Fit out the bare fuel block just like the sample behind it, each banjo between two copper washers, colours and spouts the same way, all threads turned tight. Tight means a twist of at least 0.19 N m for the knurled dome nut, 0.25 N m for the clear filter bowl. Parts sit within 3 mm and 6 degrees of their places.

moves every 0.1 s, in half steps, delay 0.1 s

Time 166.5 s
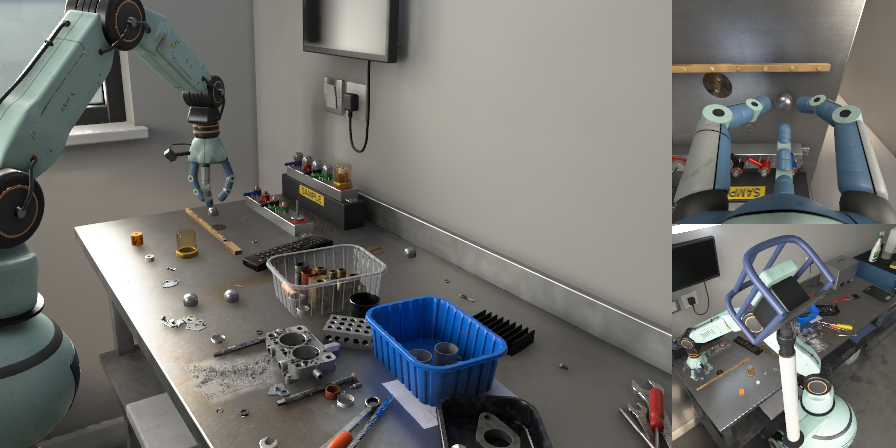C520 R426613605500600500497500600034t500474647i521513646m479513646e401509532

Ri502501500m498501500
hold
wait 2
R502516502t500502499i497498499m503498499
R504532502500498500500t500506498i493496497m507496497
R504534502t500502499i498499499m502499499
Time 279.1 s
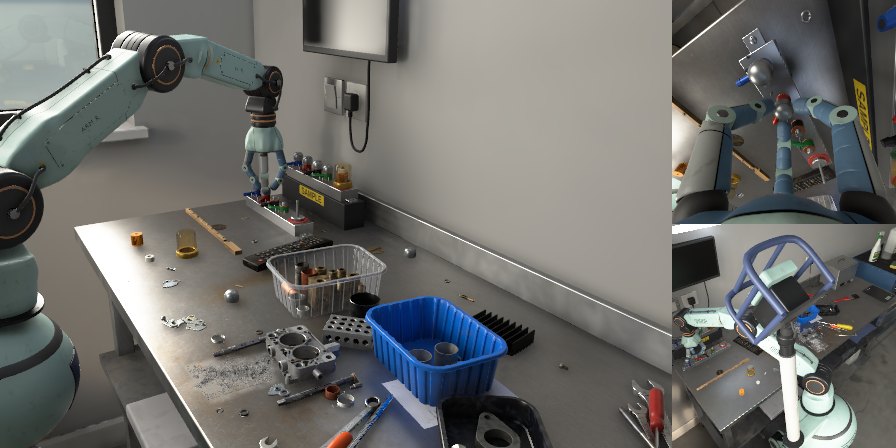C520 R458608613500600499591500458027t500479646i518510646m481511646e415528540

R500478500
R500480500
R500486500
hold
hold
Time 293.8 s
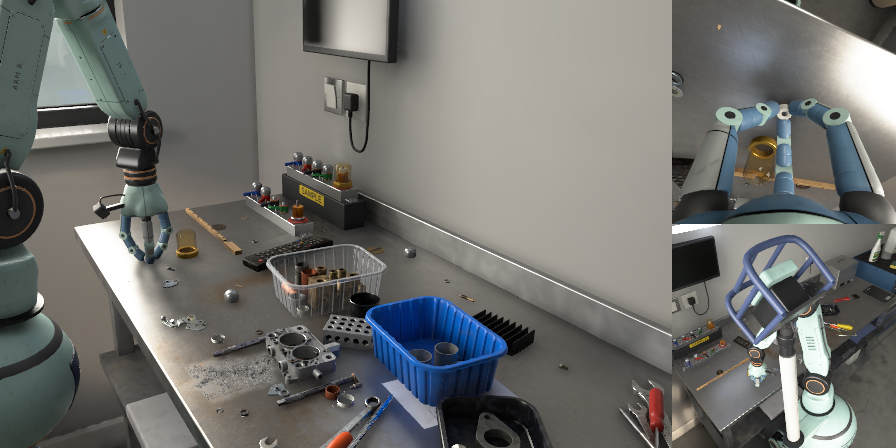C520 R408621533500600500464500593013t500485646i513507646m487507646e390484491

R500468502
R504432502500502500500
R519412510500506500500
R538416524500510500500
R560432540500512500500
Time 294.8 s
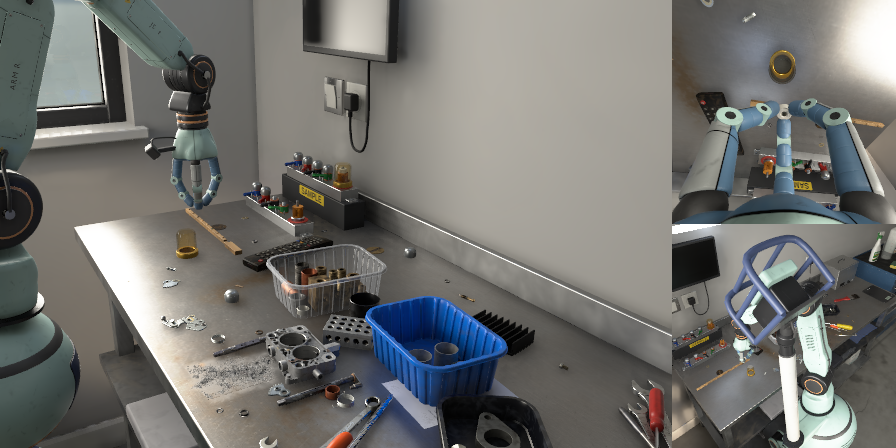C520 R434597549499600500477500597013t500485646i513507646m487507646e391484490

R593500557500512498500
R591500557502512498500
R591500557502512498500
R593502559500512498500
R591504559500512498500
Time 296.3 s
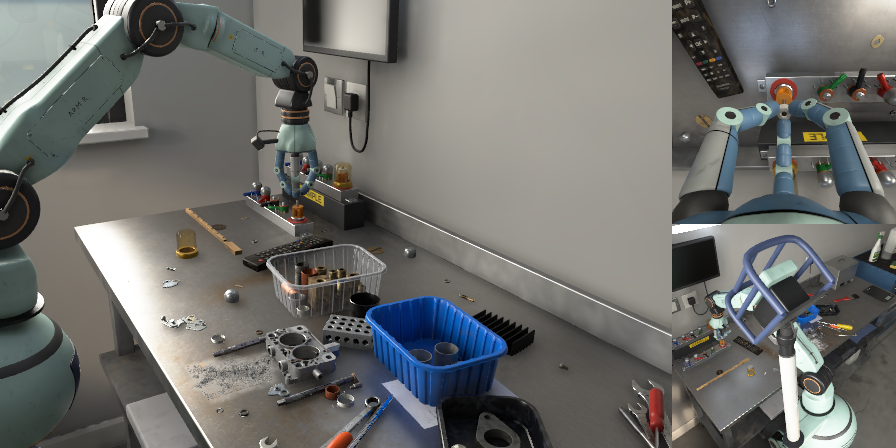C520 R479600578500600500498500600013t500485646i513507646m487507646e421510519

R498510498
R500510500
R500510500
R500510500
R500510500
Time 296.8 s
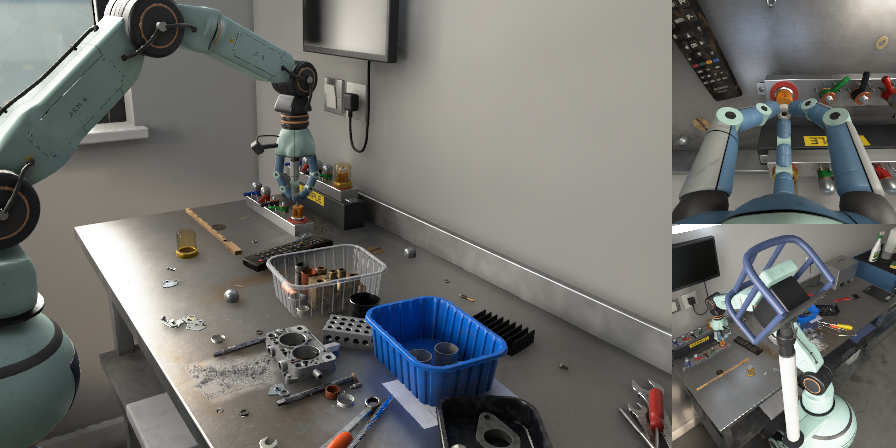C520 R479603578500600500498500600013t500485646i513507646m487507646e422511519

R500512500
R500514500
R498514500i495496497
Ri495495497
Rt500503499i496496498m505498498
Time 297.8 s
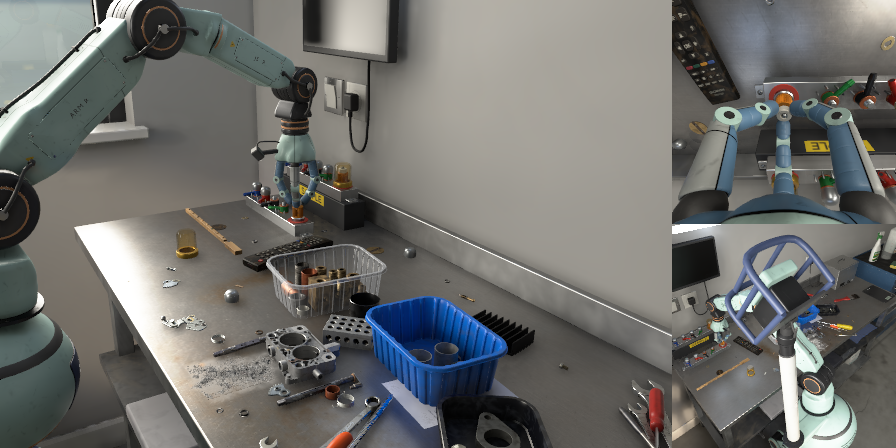C520 R479606578500600500498500600017t500484646i514509646m484508647e422512520

hold
hold
R497474488500498500500t500494500i505503500m495503500
R493450471t500492500i506503500m494504500
R486456442500496500500i506503501m494504500
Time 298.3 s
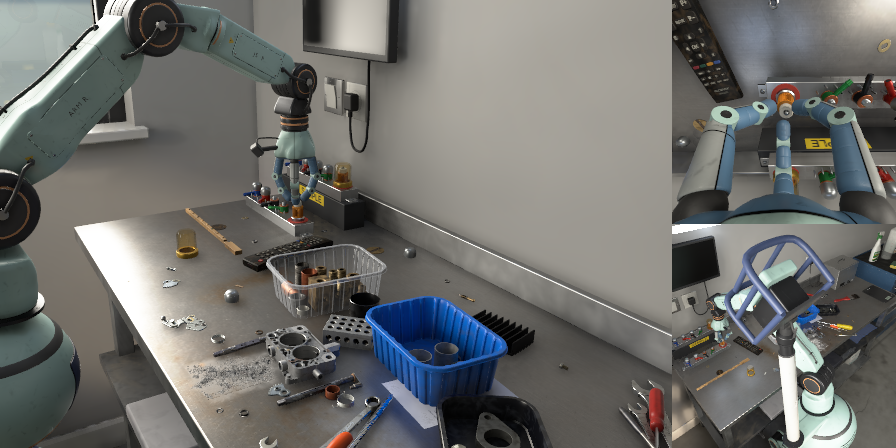C520 R478602576500600500497500600024t500480646i517510646m482509646e421510518

R480474416500492500500t500496501
R475486403500492500500
R474492399498492500500
R475498401498492500500i501500500
R477500403498492502500
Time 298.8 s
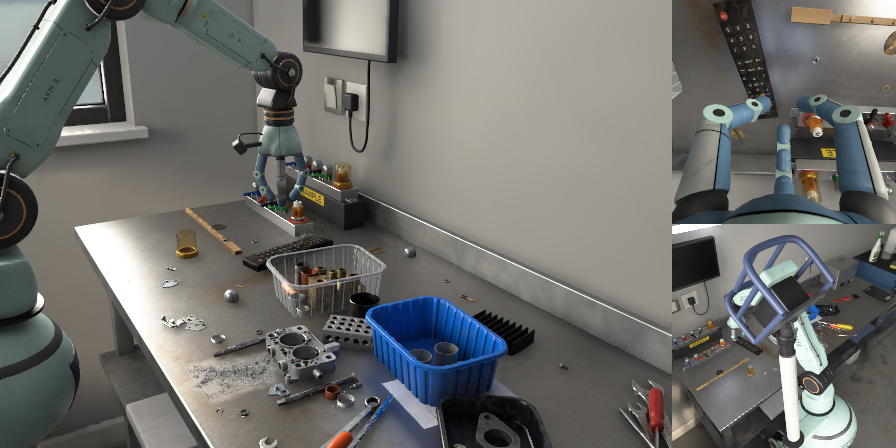C520 R472597552501600501490500600035t500474647i522513647m477512646e413496504

R475500401498492502500
R475500401498492500500
R475500401498492500500
R475500401498492502500
R477502401498492502500
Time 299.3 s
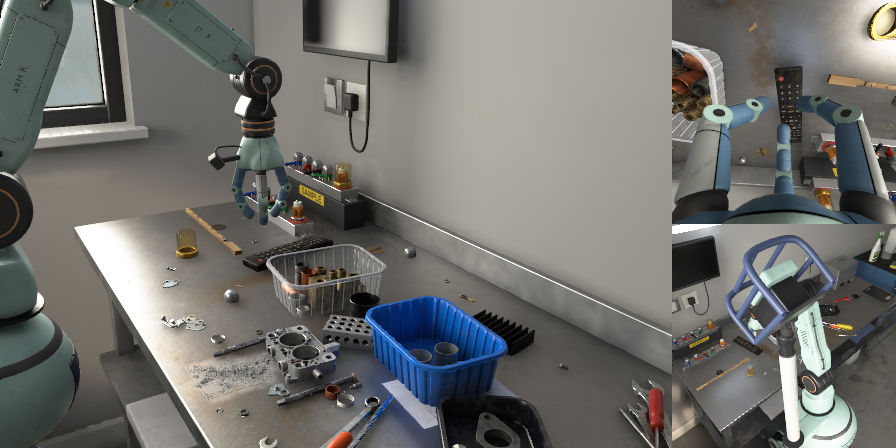C520 R465597525500600501482499598035t500474647i522513647m477512646e402487490

R477504401498492500500
R475510401498492500500
R475518405498492500500
R480538416498492500500
R486558432498492500500
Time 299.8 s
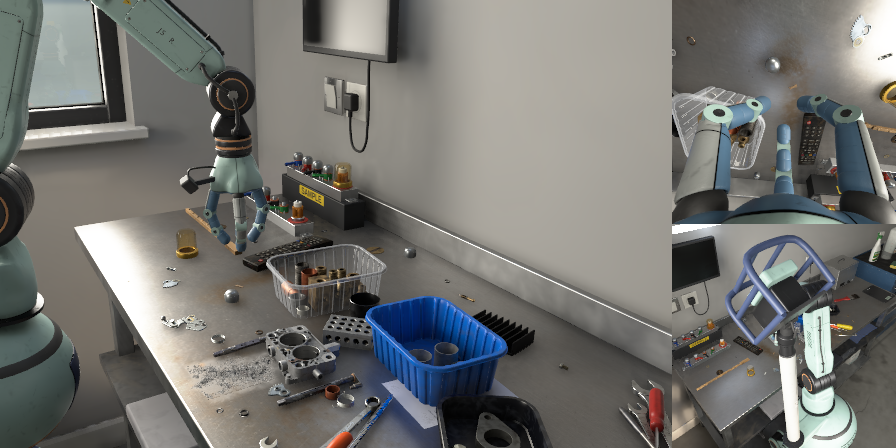C520 R459600498500600501475499597035t500474647i522513647m477512646e393483482

R494566461
R497560488498498500500
R500538500
hold
R500500500
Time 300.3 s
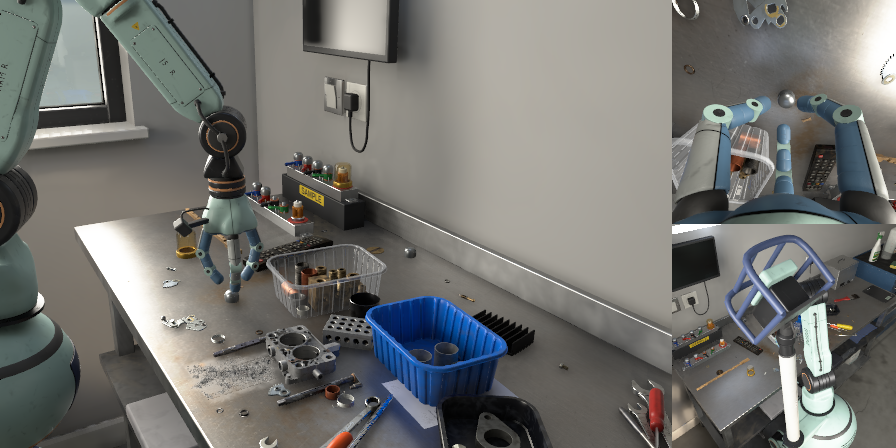C520 R457614491500600500472500596035t500474647i522513647m477512646e400485482

hold
R500504500
R498516500
R496530502
R496532502
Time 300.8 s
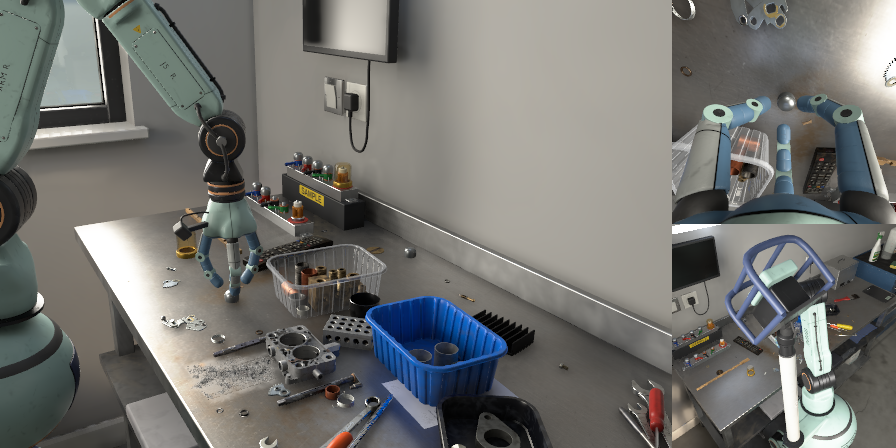C520 R457616491500600500472500596035t500474647i522513647m477512646e401485483

R498526500
R500516500
hold
hold
Rt500506500i496498500m504498500
hold
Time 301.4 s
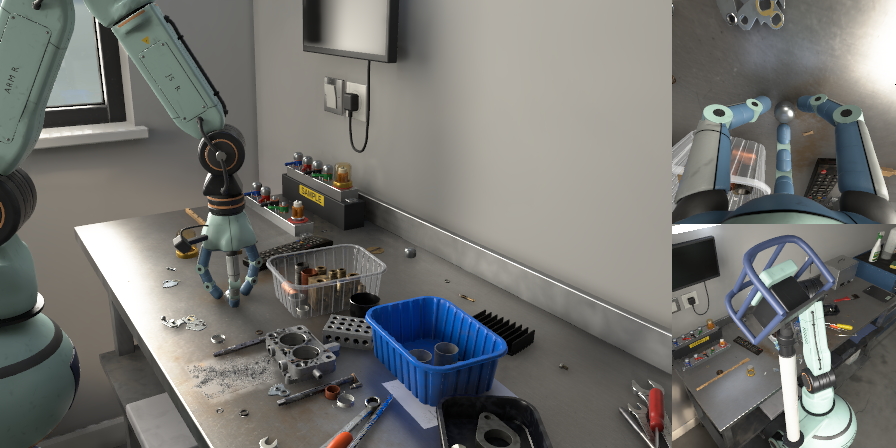C520 R456621492500600500472500596035t500474647i522513647m477512646e405487484

Rt500506500i496498500m504498500
Rt500506500i496498500m504498500
Rt500506500i496498500m504498500
Rt500506500i496498500m504498500
Rt500500499i499500500m504498500
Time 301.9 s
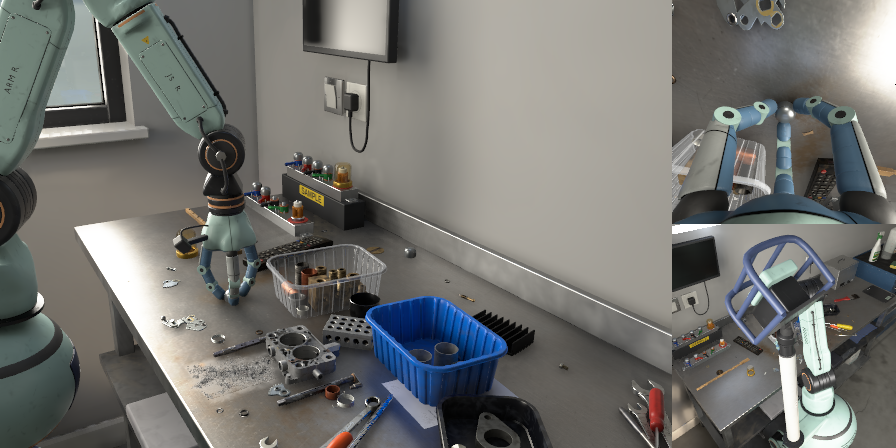C520 R456621491500600500472500596022t500483647i517510647m483510647e405487484

Rt500503499i497498499m503499499
Rt500506497i493495496m507496496
Rt500508497i492495496
hold
Rt500506497
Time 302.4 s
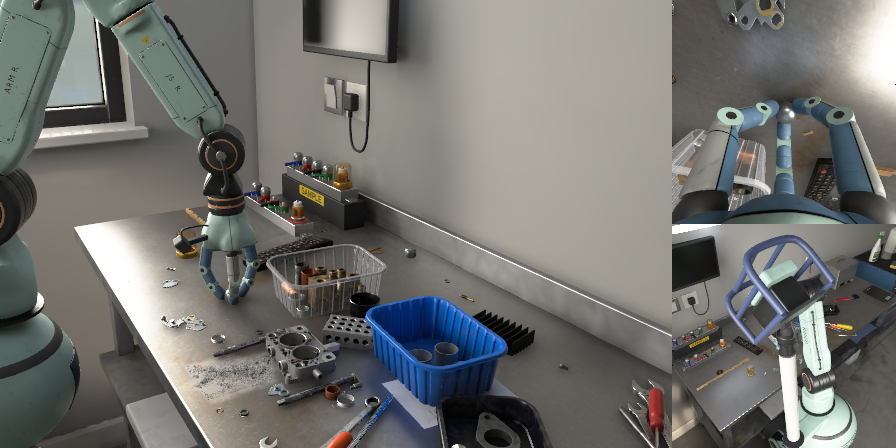C520 R456621492500600500472500596019t500485647i517509647m484509646e405487484

hold
hold
R500464500
R500426502500496500500
R501404514500480500500
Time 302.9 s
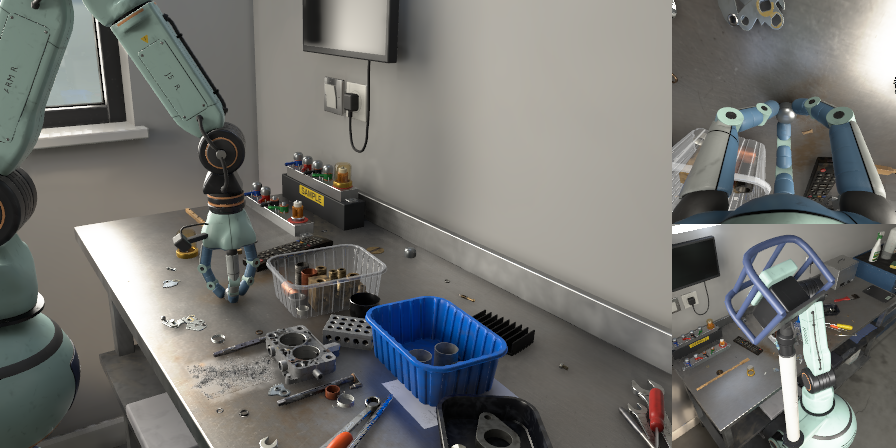C520 R456618492500600500472500596019t500485646i516510647m484509646e403486483

R503406530498462502500
R508420561498450502500
R512442588500446500500
R514468602502448500500
R515484610502446502500
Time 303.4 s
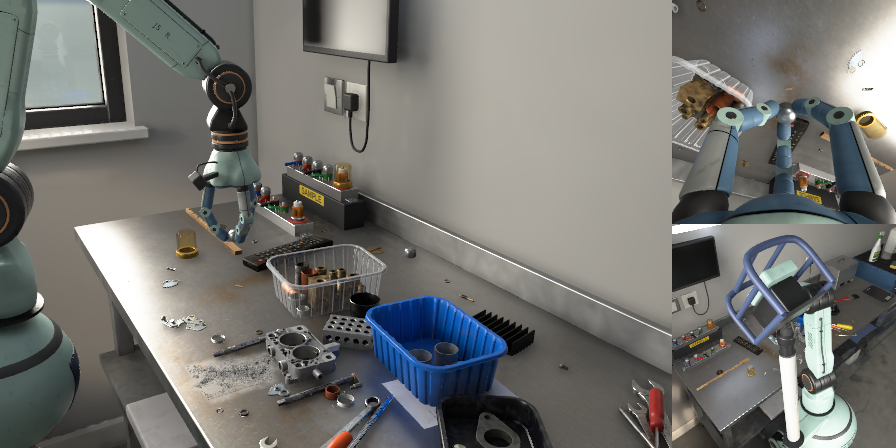C520 R458596504501600499441501580019t500485646i516510647m484509646e390482481

R517494612500446502500
R515500610500446500500
R513502610502448500500
R515502612502446500500
R517502612502446500500
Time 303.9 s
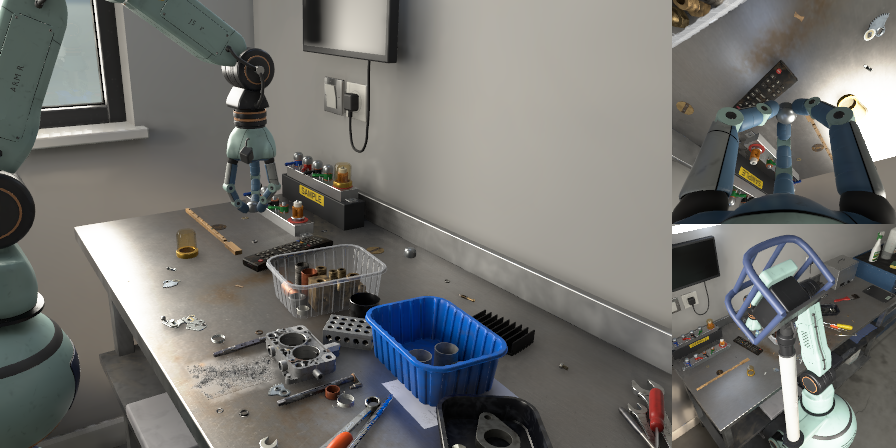C520 R462593534500600499409501541019t500485646i516510647m484509646e401487491

R515502614502446500500
R515500612502446500500
R515502610502446500500
R515506610502448500500
R515510610502448498500
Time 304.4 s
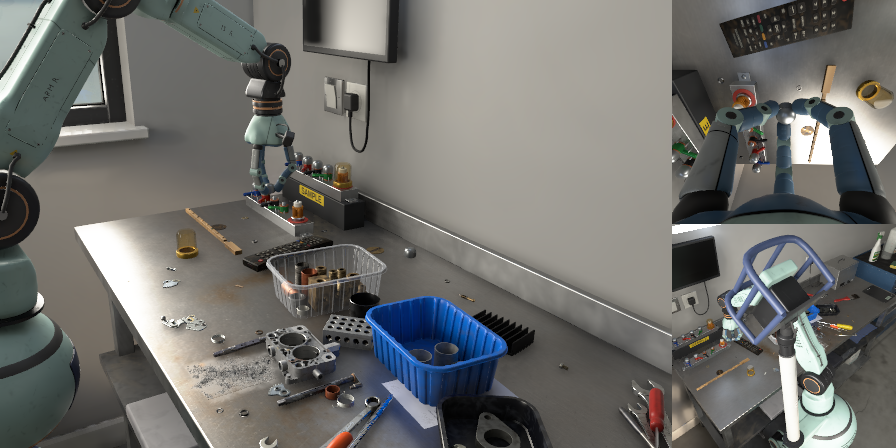C520 R467593564500600499400500491019t500485646i516510647m484509646e411497507

R516524606502446498500
R513538598502448500500
R509552571502454500500
R506556541502464500500
R504538517502480498500
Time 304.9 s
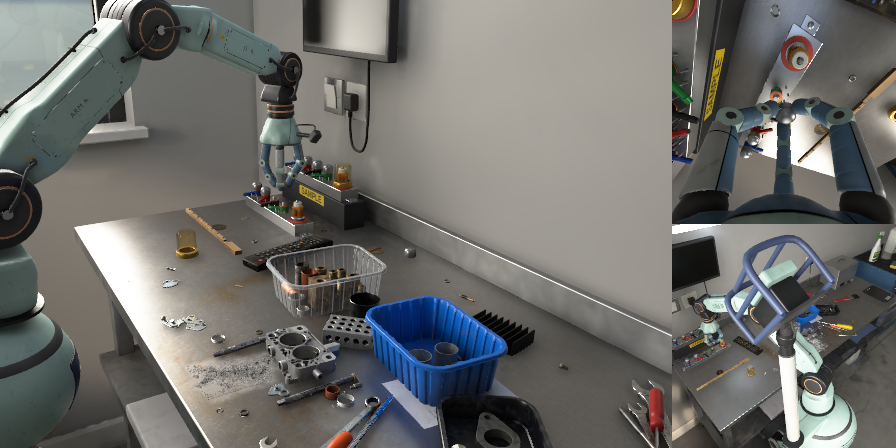C520 R470601590500600499416499446019t500485646i516510647m484509646e419513525

hold
R500500500502500500500
hold
hold
R502504500
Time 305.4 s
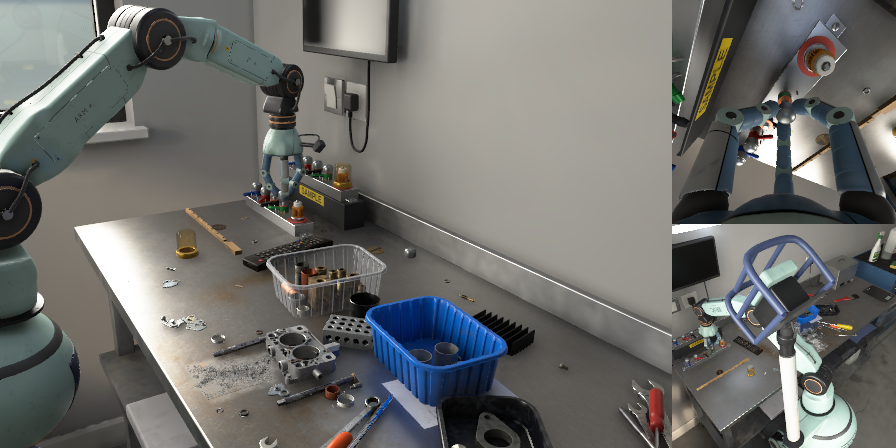C520 R471606592500600500421500439019t500485646i516510647m484509646e420516527

R504506502
R504506502
hold
hold
Rt500505498i492495496m507498497
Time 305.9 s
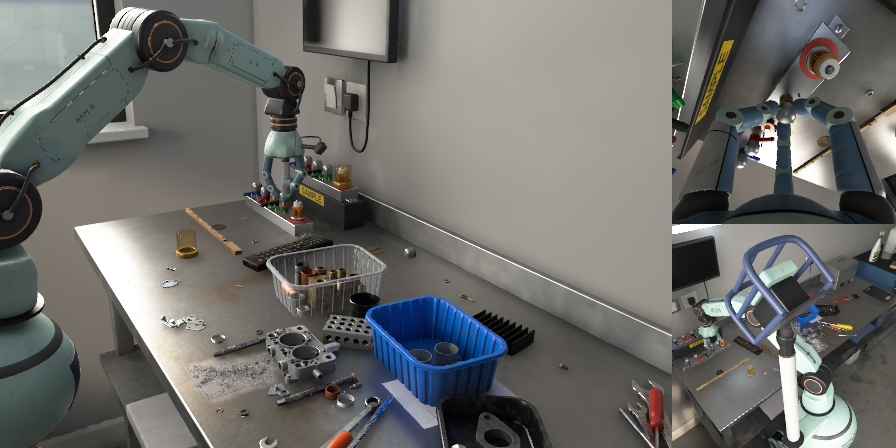C520 R472607593500600500421500439019t500485646i516510647m484509646e420517528

hold
R500502500
R500506500
R500508500
R500508500
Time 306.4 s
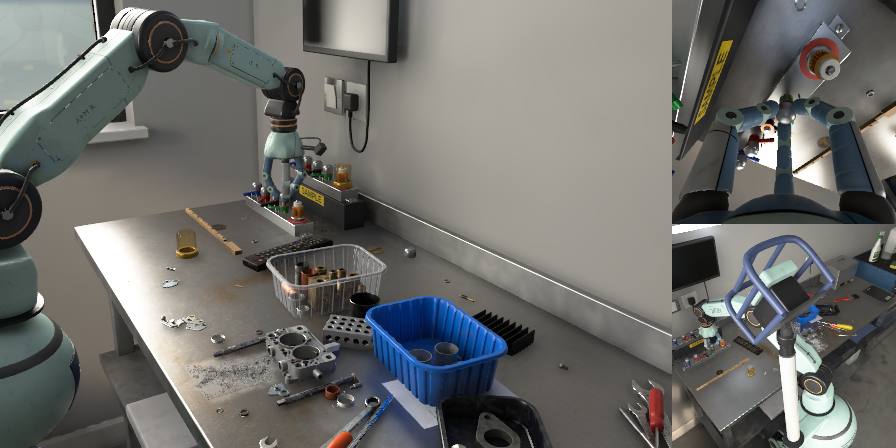C520 R471608593500600500421500439019t500485647i516509646m484509646e420518528

R500508500
R500508500
hold
Ri492496496m507496497
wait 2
R502502498500550500500t500507497i488494494m511493494
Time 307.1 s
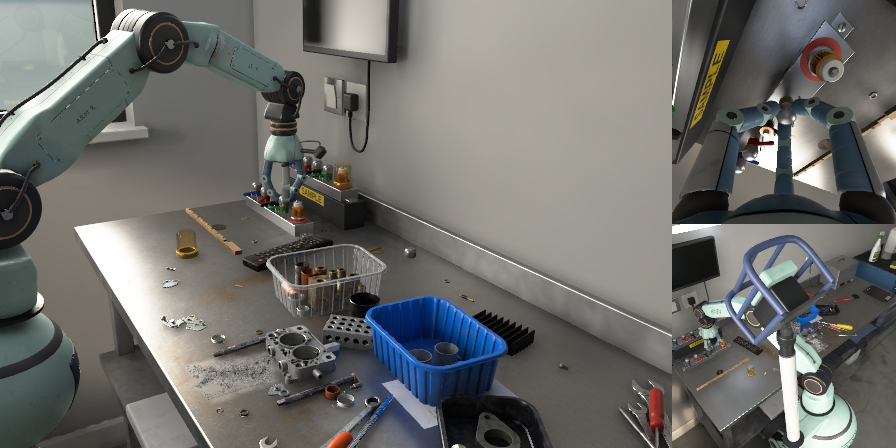C520 R471609593500600500421500439018t500486646i516509646m484510646e421518528

R502502498500600500500t500509496i485492493m514492493
R502500498500614500500i485493492m514491493
R500500496500616500500
R500500498502618502500
R500500498502618502500
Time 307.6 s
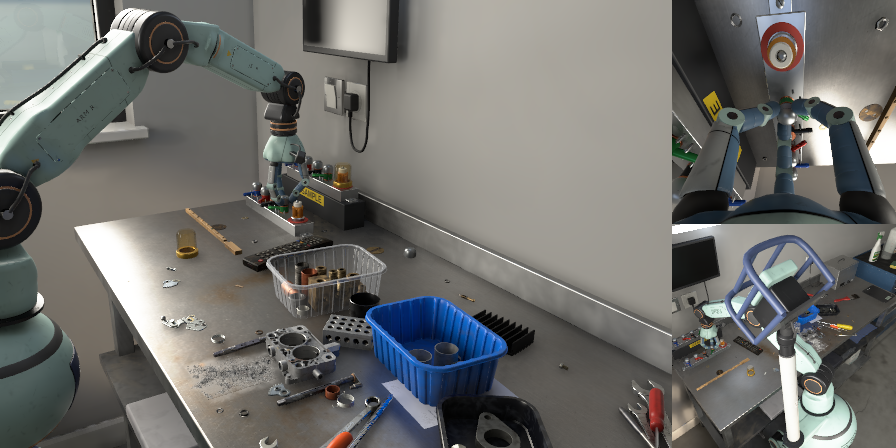C520 R472609592500600500401500515017t500487646i516509646m484509646e421518528

R498500498500618502500
R498500500500618500500
R498500500500620500500
R498500500502618502500
R498500502502616502500
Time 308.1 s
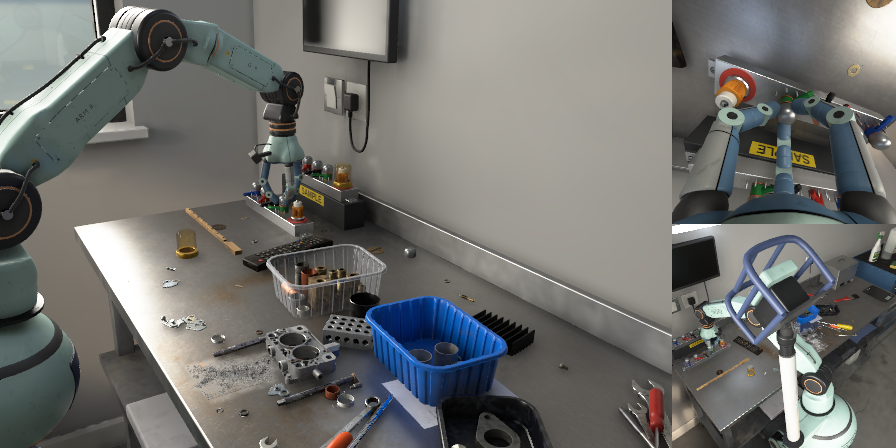C520 R471610592500600500472500596017t500486646i516509646m485509646e420517527

R498500502500618502500i484495492m513493493
R498500504500620500500
R500500504502618500500
R500500504502616500500
R500500504502616502500
